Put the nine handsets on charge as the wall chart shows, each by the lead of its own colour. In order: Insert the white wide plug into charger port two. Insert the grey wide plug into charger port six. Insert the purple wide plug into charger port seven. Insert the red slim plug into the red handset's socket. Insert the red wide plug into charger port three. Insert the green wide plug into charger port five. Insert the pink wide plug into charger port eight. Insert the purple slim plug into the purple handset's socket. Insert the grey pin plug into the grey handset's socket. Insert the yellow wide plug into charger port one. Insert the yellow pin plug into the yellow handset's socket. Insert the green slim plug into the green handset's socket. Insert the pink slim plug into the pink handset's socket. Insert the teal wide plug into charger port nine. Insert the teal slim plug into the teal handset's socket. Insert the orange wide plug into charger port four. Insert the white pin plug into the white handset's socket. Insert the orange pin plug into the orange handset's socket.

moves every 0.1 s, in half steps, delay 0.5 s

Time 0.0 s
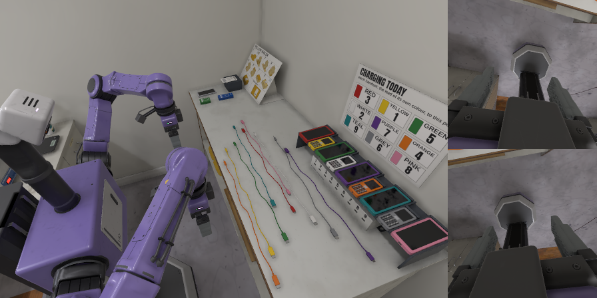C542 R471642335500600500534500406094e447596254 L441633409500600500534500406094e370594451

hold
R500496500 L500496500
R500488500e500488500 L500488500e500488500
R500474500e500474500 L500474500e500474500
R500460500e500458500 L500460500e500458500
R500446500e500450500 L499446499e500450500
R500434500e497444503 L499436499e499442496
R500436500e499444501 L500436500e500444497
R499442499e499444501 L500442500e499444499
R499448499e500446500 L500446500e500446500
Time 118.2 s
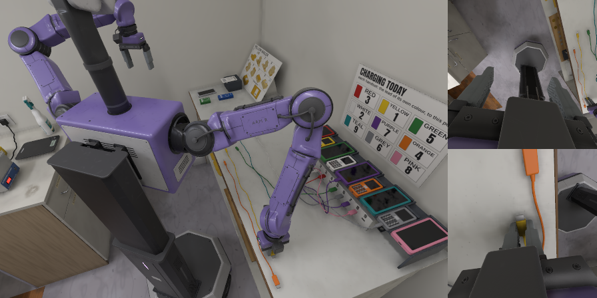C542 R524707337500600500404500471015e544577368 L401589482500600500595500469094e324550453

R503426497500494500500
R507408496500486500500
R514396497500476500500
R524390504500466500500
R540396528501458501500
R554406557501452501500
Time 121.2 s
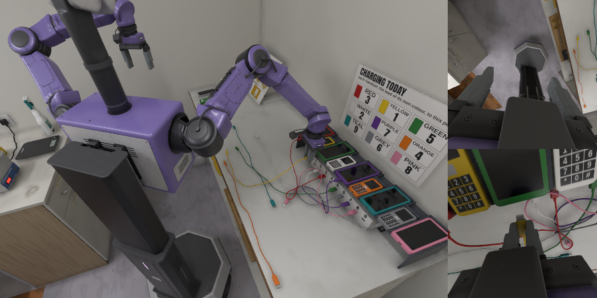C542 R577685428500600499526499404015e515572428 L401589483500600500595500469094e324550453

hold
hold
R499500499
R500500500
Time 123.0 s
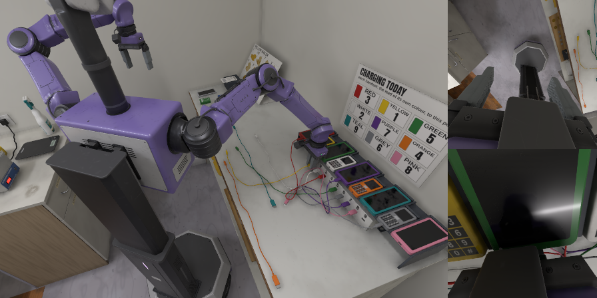C542 R583698430499600499531500405015e523587427 L400589482500600500595500469094e324550453

hold
hold
R499500499500500500510
R499500499500500500509
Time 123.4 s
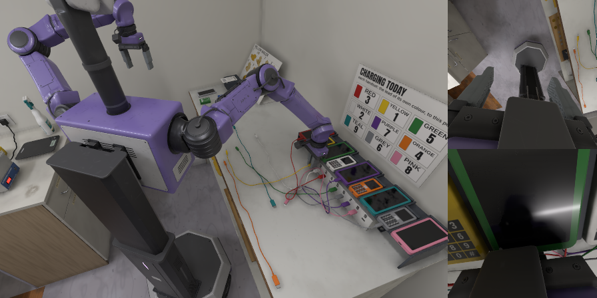C542 R584698430500600500531500405015e523586427 L401589482500600500595500469094e324550453

hold
hold
hold
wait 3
R500500500
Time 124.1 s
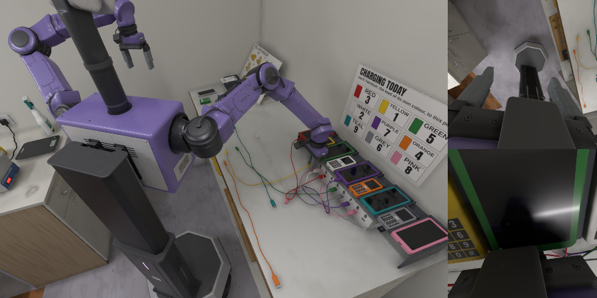C542 R584698430501600500531500405015e523585427 L401589483500600500595500469094e324550453

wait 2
R493482499
R484460496
R472428491500498500500
R458404489500496500512e452416503
R439394493499486501500
R422402501499476501500
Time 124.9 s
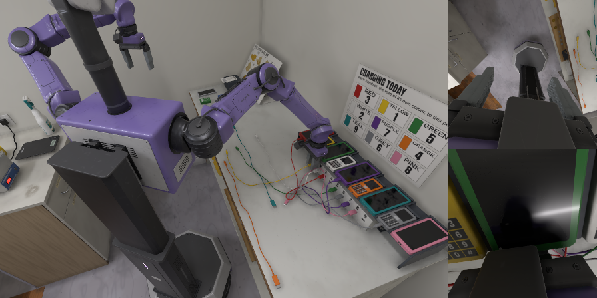C542 R584698430501600500530500405024e523586427 L401589482500600500595500469094e324550453

R402432518499464501500
R388464535499458501500e414440510
R378490548499454501500e415458514
R375502554499452501500e417470515
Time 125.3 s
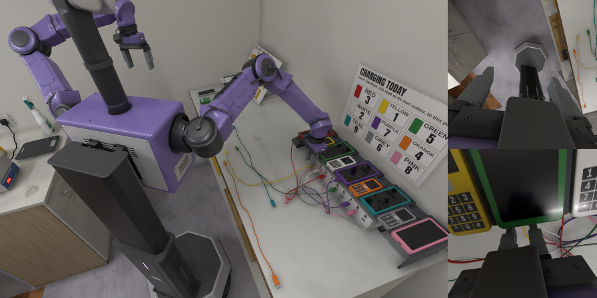C542 R580689429501600500531500405024e518576428 L401589482500600500595500469094e324550453

R374508555499452501500e418474511
R374508555500452503500e421480508
R373508554501452501500e421482506
R374508555501454501500e431480498
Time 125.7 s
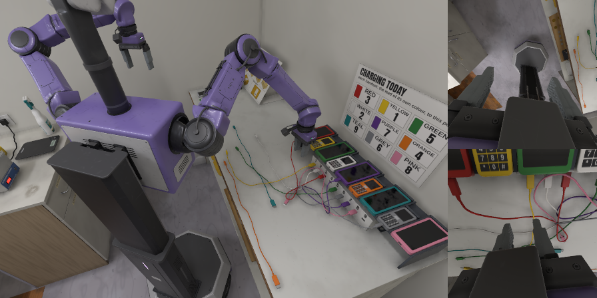C542 R565676431501600500547500412036e505562428 L401589482500600500595500469094e324550453

R374510555500454500500e449476489
R374510555499454501500e468474482
R375508556499452501500e472478483
R377508555500452503500e473484487
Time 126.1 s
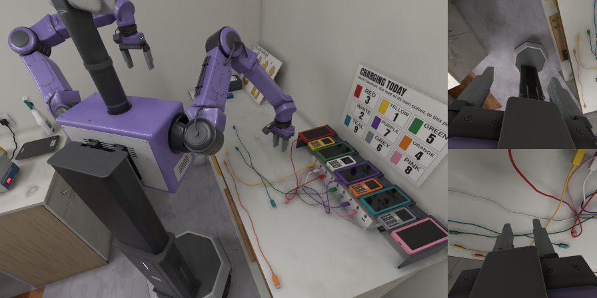C542 R544677441501600500569499428036e491557431 L401589483500600500595500469094e324550453

R377512555501452501500e476492493
R377516555501454501500e479500501
R383530552501454501500e484514513
R392544548501454501500e491528525
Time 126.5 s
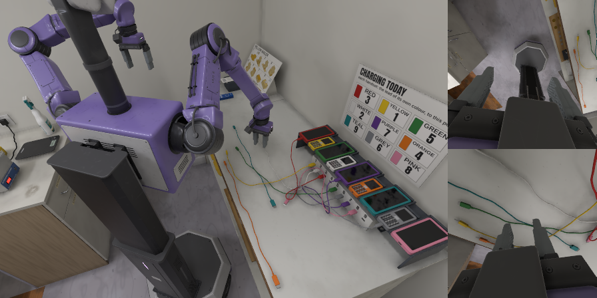C542 R523678450501600500586499449036e481554430 L401589482500600500595500469094e324550453

R414562538501452501500e503544534
R438570528501454501500e510552538
R465566516501462501500
R484550507500472500500
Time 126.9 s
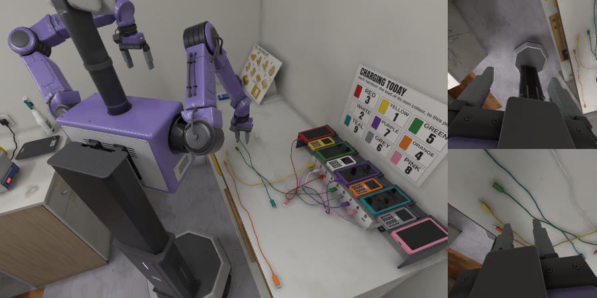C542 R503680459501600500597499475036e476552428 L401589482500600500595500469094e324550453

R496530501500482500500
hold
hold
hold
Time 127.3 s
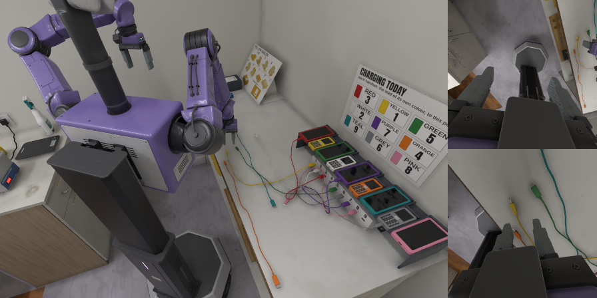C542 R487689467500600500600500502036e475558433 L401589482500600500595500469094e324550453

hold
R497514500500504500483
R494528500500506500500
R493546501
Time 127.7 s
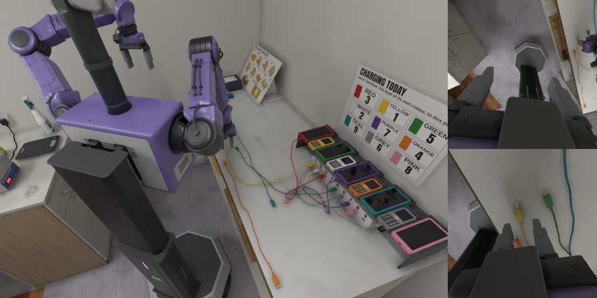C542 R485696468500600500599500515036e476563437 L401589482500600500595500469094e324550453

R492554503
R494550500
R497538500
R500522500
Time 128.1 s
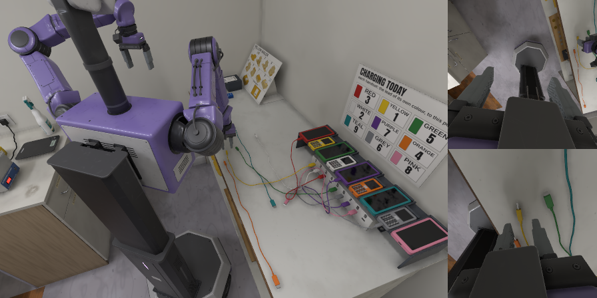C542 R485697468500600500599500515020e476564437 L401589482500600500595500469094e324550453

hold
hold
hold
R500500500500500500481
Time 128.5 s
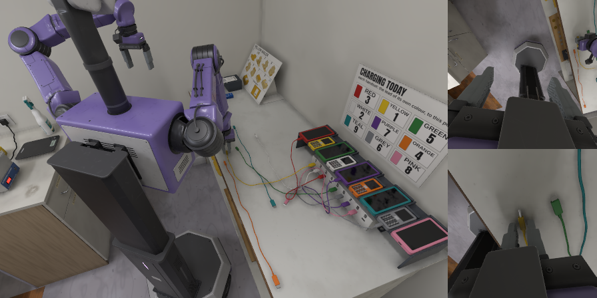C542 R484705468500600500599500513019e476570440 L401589483500600500595500469094e324550453

hold
hold
hold
hold
hold
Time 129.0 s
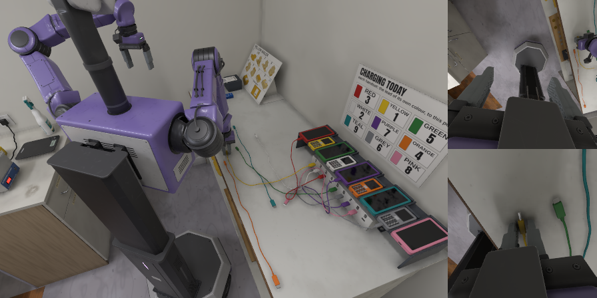C542 R484707468500600500599500513019e476573441 L401589482500600500595500469094e324550453

R500480500
R500456500500502500500
R500422500500510500500
R501398499500520500500
R508382497500532500500
R521380493500542500500e496410436
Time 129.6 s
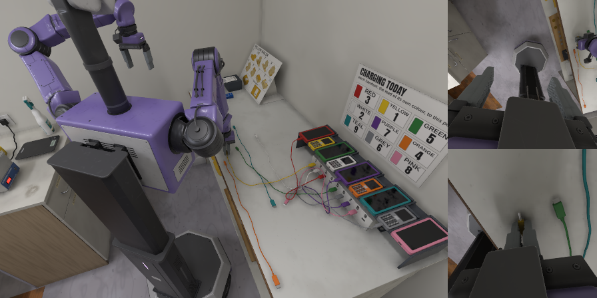C542 R484707468500600500599500513009e477573441 L401589482500600500595500469094e324550453

R547394485499546501500e513424439
R575414476499548501500
R599444469499548501500
R615470465499548501500
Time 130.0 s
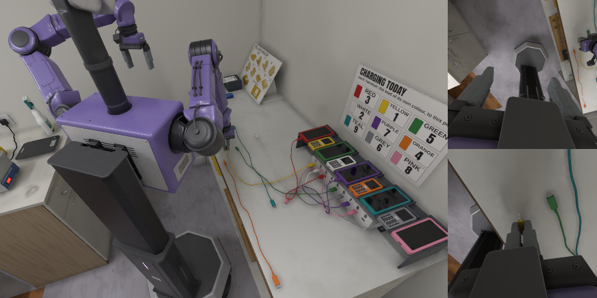C542 R484697468500600500600500508009e475564437 L401589483500600500595500469094e324550453

R620488462500548500500
R622496461499548499500
R622498461499548499500
R623500462499548499500
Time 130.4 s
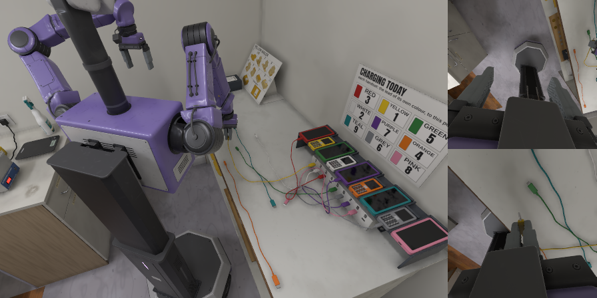C542 R490678466500600500599500484009e476550427 L401589482500600500595500469094e324550453

R623500462499548499500
R623500462500548497500
R625500461500546497500
R622500461501546499500
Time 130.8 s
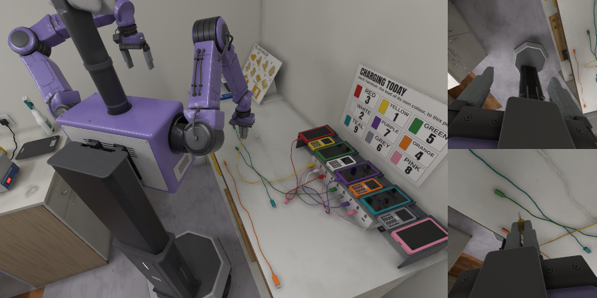C542 R509674460499600500590501457009e486548423 L401589482500600500595500469094e324550453

R623500462500548500500e557524494
R622500461500548500500e554530497
R623504462499548499500e555536499
R620510465499544499500e558542496
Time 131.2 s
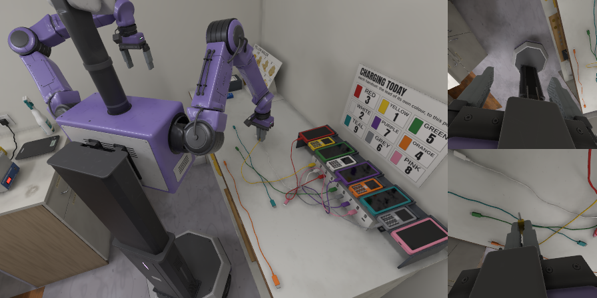C542 R530674453500600500575500434009e496550422 L401589482500600500595500469094e324550453

R608524475500536497500e561550499
R591538483501526499500e557556503
R564542493501516499500e544552504
R540538497
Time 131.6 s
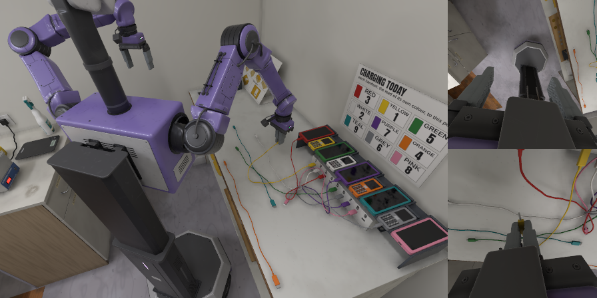C542 R550674447499600500554500416009e506553420 L401589482500600500595500469094e324550453

R518524501
hold
hold
hold
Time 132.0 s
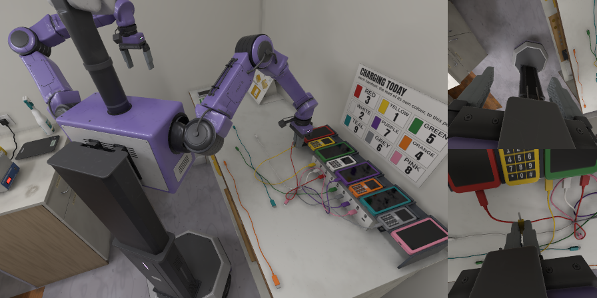C542 R569678442500600500534500406009e516561420 L401589482500600500595500469094e324550453

hold
hold
R504500504
R510500507
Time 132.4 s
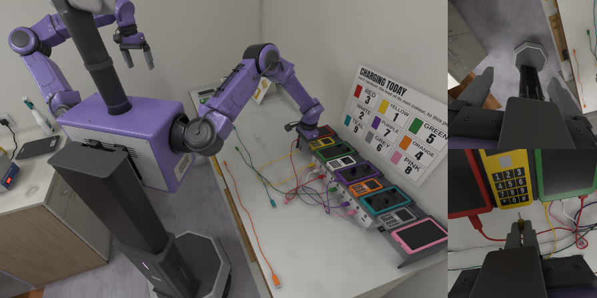C542 R574683441500600500530500405009e520567420 L401589483500600500595500469094e324550453

R514500509
R517500506
R518502504
R520500506
hold
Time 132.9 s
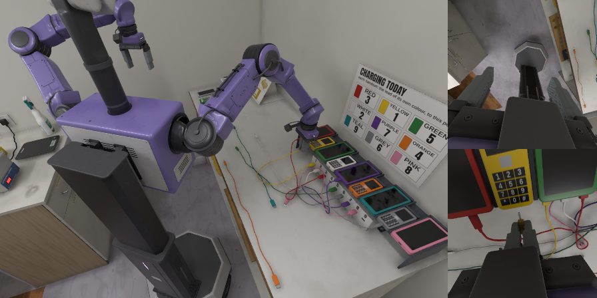C542 R574683442500600500531500405009e520567420 L401589482500600500595500469094e324550453

R511500506
hold
hold
R504500501
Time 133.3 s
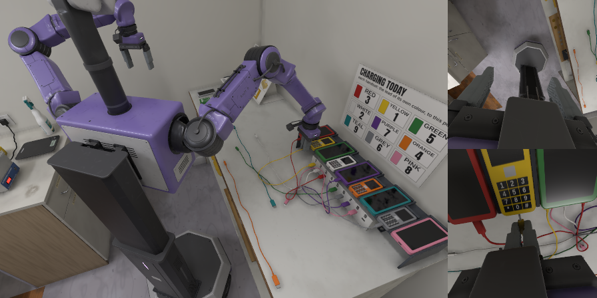C542 R577683443500600500531500405009e521569421 L401589482500600500595500469094e324550453

hold
R506500503
R510500504
R514500506
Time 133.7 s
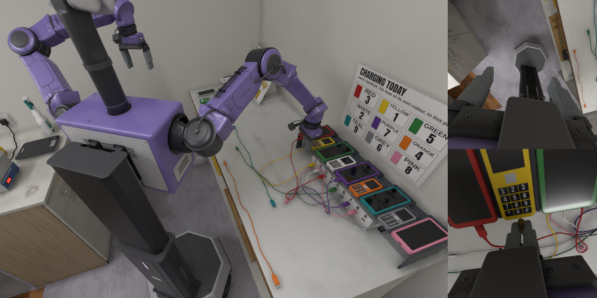C542 R578683443500600500530500405009e522570421 L401589482500600500595500469094e324550453

R521500507
R525500509
hold
R514502506
R506502503
R501502501
